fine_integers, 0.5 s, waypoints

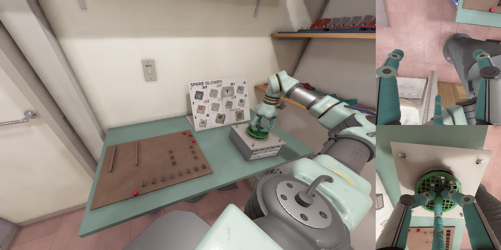R 225 -678 129, 0 0 -100, -57 82 0, 15, tips 0 -15 146, 13 8 146, -15 8 146. L 319 265 347, 0 0 -100, 22 -98 0, 142, tips 0 82 147, 71 -41 147, -71 -41 147. Base. Head -42 36. Camera 88 -60 527, 60 -54 -59, -67 -74 0
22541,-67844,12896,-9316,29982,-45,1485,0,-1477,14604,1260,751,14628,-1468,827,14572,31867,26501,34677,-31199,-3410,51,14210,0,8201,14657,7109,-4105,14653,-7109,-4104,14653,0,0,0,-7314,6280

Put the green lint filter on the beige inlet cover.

22498,-67851,12020,-9639,30010,-289,43,0,-178,13980,-420,-120,13706,106,-83,13706,31875,26490,34677,-31209,-3410,49,14210,0,8201,14656,7110,-4105,14652,-7109,-4104,14653,-4,18,3,-7312,6281
